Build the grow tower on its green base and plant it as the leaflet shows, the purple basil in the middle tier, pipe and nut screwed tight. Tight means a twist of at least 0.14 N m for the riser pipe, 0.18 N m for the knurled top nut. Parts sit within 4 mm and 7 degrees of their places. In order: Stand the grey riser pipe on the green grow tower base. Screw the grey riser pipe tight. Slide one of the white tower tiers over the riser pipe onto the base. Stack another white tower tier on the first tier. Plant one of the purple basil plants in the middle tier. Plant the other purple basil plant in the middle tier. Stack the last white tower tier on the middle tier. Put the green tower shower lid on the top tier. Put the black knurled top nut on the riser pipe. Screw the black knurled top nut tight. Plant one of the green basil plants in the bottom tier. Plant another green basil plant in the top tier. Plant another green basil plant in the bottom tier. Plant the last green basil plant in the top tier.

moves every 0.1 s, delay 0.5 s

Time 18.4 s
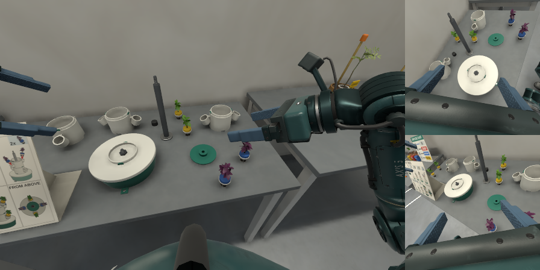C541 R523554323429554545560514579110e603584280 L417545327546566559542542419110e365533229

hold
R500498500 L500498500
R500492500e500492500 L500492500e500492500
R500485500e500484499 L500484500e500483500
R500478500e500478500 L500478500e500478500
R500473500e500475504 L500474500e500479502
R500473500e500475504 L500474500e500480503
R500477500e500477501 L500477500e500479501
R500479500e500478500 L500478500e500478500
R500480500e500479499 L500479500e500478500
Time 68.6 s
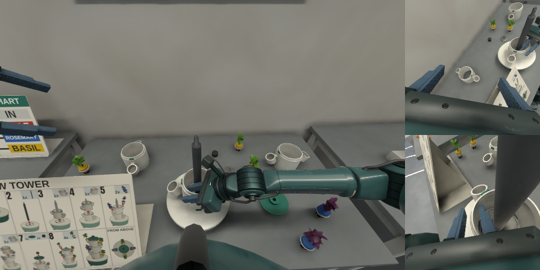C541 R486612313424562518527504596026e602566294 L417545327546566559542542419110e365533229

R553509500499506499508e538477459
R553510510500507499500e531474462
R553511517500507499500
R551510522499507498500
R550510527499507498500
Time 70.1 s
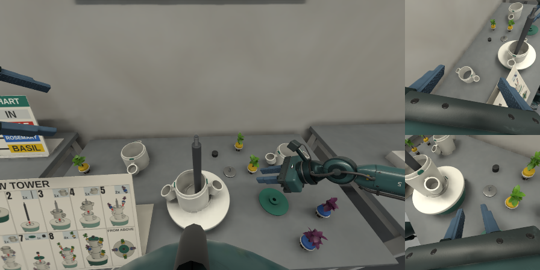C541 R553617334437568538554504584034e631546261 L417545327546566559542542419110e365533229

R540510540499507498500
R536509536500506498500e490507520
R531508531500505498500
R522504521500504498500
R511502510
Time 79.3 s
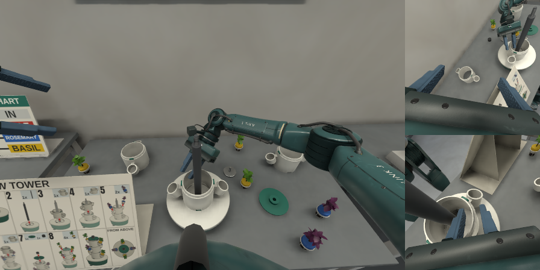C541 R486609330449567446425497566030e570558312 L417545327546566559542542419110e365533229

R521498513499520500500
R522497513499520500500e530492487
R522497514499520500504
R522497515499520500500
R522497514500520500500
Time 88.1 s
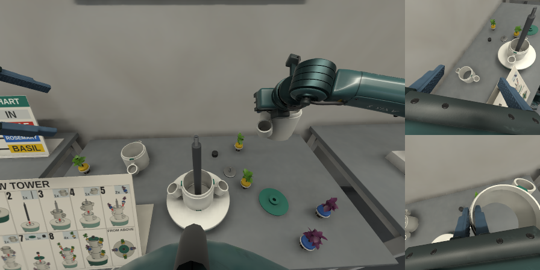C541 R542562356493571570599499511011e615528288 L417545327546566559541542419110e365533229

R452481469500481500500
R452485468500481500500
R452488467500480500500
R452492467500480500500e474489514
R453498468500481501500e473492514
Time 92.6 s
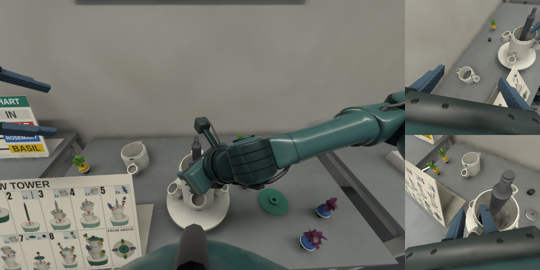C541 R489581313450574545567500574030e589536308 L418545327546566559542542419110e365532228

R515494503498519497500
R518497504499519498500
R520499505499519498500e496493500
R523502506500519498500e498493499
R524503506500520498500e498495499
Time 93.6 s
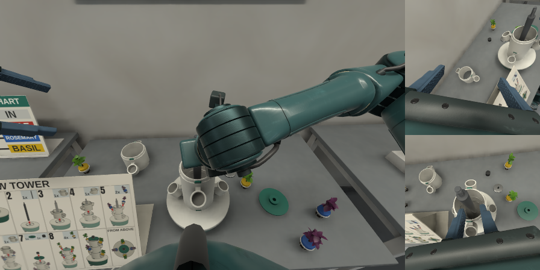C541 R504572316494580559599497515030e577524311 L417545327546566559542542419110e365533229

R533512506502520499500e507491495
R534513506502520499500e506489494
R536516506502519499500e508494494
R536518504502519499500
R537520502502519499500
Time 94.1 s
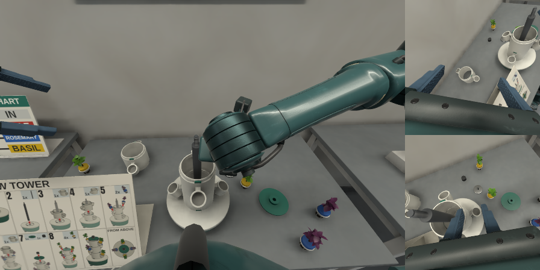C541 R519577320517579559598494480044e581516308 L417545327546566559542542419110e365533229

R538523501501519499500
R540526500501520500500
R541528499501519501500
R542530497501519501500e524518491
R543533495501519501500e527524488
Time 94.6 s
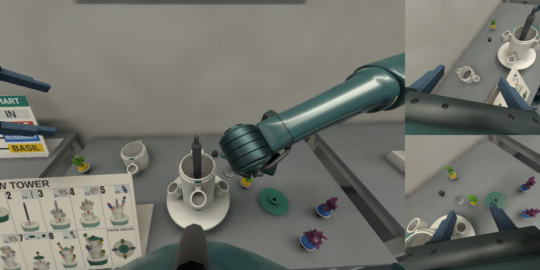C541 R538585323538576553585494448068e586516306 L417545327546566559542542419110e365533229

R543536494500519502500e528527485
R542537492500518503500e529523482
R542538491500517503500
R541539490500516503500e527526477 Le499501500
R541540490499515503500e528530472
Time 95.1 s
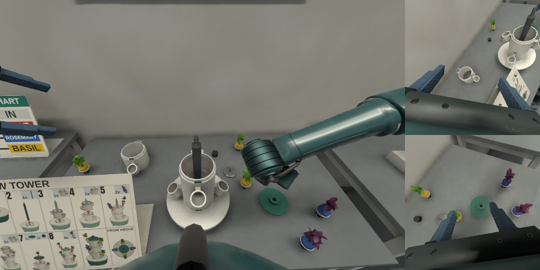C541 R560601322553576538561496421068e599527302 L417545327546566559542542419110e365533229

R539540489499514503500e525529471
R537538489500513503500e521524472
R532533490500511503500e515515478
R526527492500509503500e511512482
R514515496500505502500
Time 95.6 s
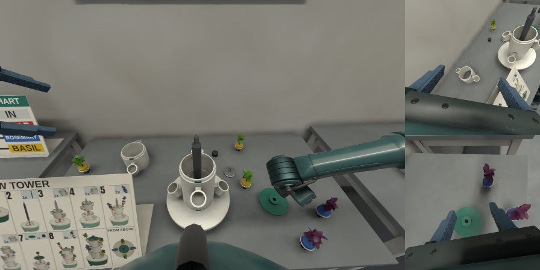C541 R582621317558579520534498406068e614541290 L417545327546566559542542419110e365533229

hold
R500500500
hold
R502501500
R511506501
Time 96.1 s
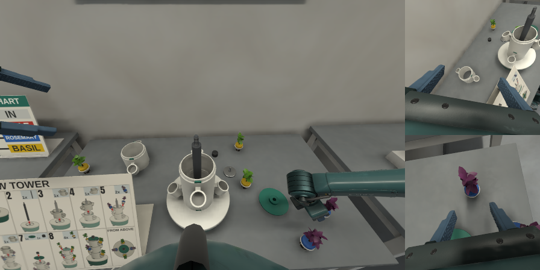C541 R596637312557582509517499401068e621549280 L417545327546566559541542419110e365533229

R522511503
R529514504
R529514505
R525512504
R519508503
R511504501
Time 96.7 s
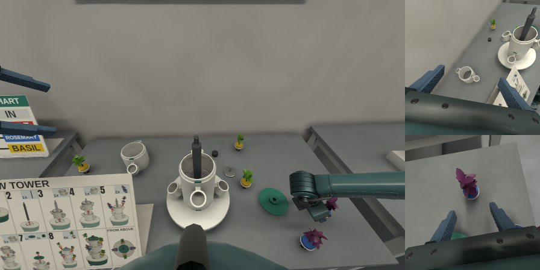C541 R599638313557582509517499401068e622549278 L417545327546566559542542419110e365533229

hold
hold
R499500501501500500460
R500500501501500500460
R500500500500500500460
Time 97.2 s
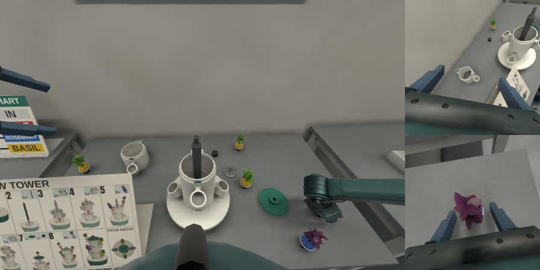C541 R612644315557582508517498401068e625549274 L417545327546566559542542419110e365533229

R500500500500500500460
R500500500500500500460
R500500500500500500461
hold
hold
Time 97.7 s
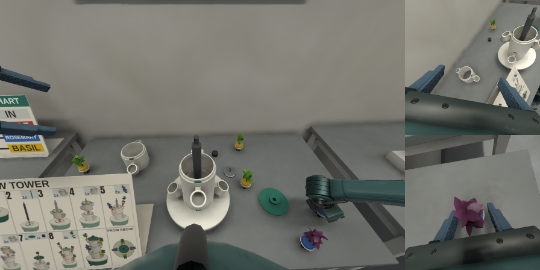C541 R612644315557582509517499401051e625549273 L417545327546566559542542419110e365533229

R499485500e503491497
R495470502499499501500
R483462506498493502500
R470463511497487502500
R461469515497484503500
R456477517497482504500
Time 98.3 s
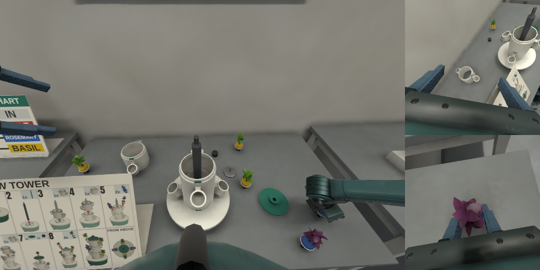C541 R612644315557582509517499401037e625548273 L417545327546566559542542419110e365533229

R454481517496481504500e487493523
R453482517496481504500
R453482517496481504500
R454482516496481504500
R454481516496481504500
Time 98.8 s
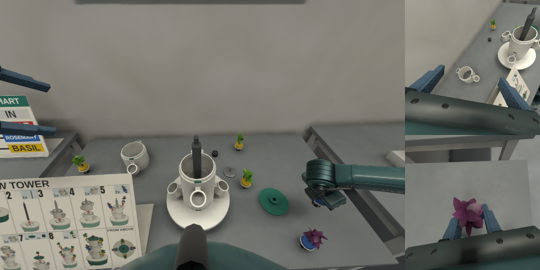C541 R599626320551584516535496406037e625543274 L417545327546566559542542419110e365533229

R453481517497481505500e482490523
R453481517497481505500
R453481516496481504500
R453481515496481504500
R453481516496481504500
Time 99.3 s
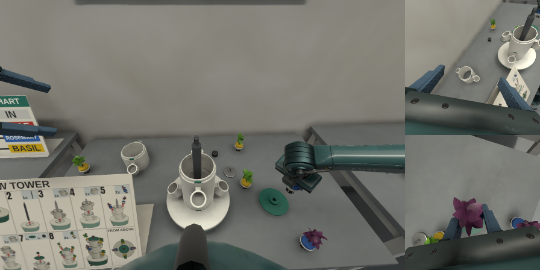C541 R575617328538589525565493425037e617540287 L417545327546566559541542419110e365533229

R453481515496481505500e477491518
R453481515496481505500e476488517
R453481515497481505500
R453481515497480504500
R453481515496480504500
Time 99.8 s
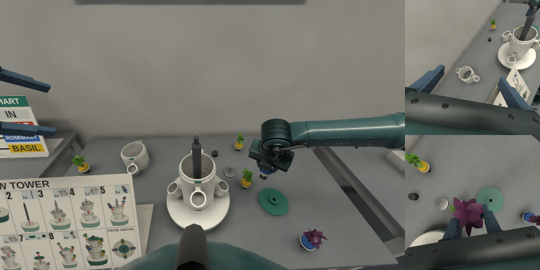C541 R550607337521593529587495452037e606535298 L417545327546566559542542419110e365533229

R453481515496481504500
R453481514497481505500
R454481514497481505500
R455481513496481504500
R457484512497482504500
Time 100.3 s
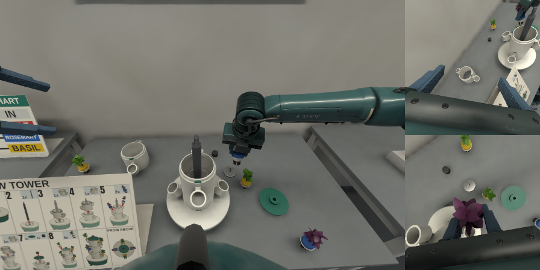C541 R525597344504597526599500485037e592530307 L417545327546566559542542420110e365533229

R467497505498487503500
R480510497499492502500
R491511495499496501500
R497505498500498501500
hold
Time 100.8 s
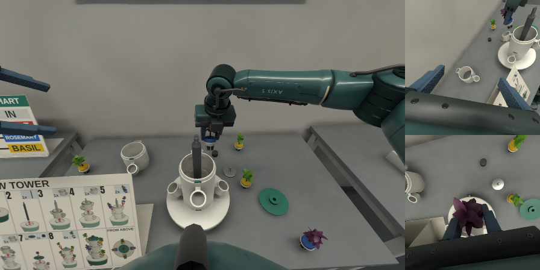C541 R501587351489598517598508520037e575530313 L417545327546566559542542419110e365533229

hold
R503502499498500500500
R504504498497500499500
R503509496
R501513494
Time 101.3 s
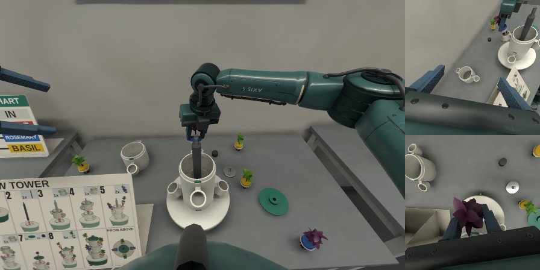C541 R493590351484598513595511530037e571532314 L417545327546566559542542419110e365533229

R501514494
R500512494
R500510495
R500508496
R500505498
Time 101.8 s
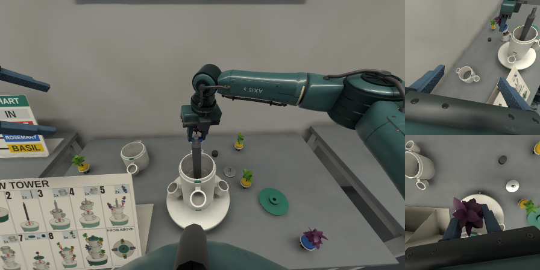C541 R494592350485598511595511530037e572534314 L417545327546566559542542419110e365533229

R500502499
hold
hold
R500501500500500500521
hold
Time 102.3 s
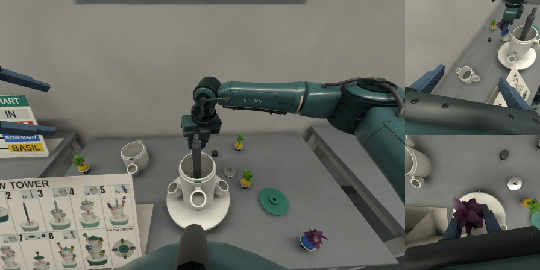C541 R494597347485598511595511530037e573536314 L417545327546566559542542419110e365533229

hold
R500500500
hold
hold
R501492499
R503479498e505485498
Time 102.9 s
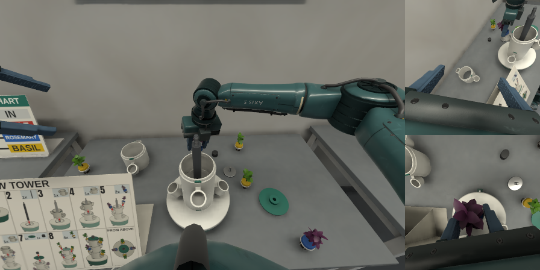C541 R494598347485598511595511530052e573536314 L417545327546566559542542419110e365533229

R506467496
R507459495
R510460496500499500500
R515465499500497501500
R526481504501493503500
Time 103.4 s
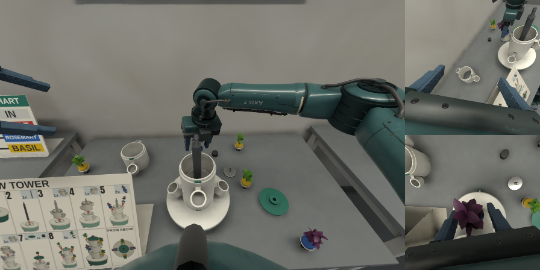C541 R495596347485598511595511530058e574534313 L417545327546566559542542419110e365533229

R537502509503488504500
R545519512503485505500
R547524512503484506500
R547523509504484506510
R547523506505483506500
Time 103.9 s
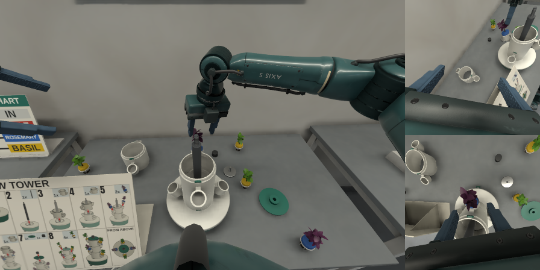C541 R501577346484598512594512533058e582526310 L417545327546566559542542419110e365533229

R547525503505483506500
R545525500504483506500
R543524497504482506500
R542523494504482506500e524511473
R540523491505483506500e521508474
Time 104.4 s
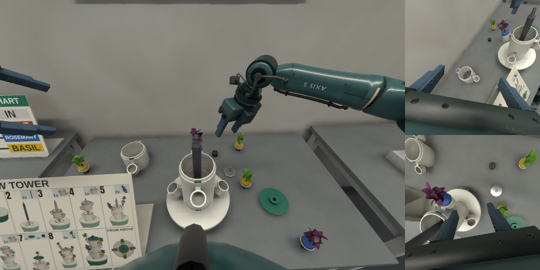C541 R524586351470595511580518558067e604536299 L417545327546566559542542419110e365533229

R540524488505483506500
R538524485504482506500
R537523482504482506500
R536524478505482507500
R534524475505483507500
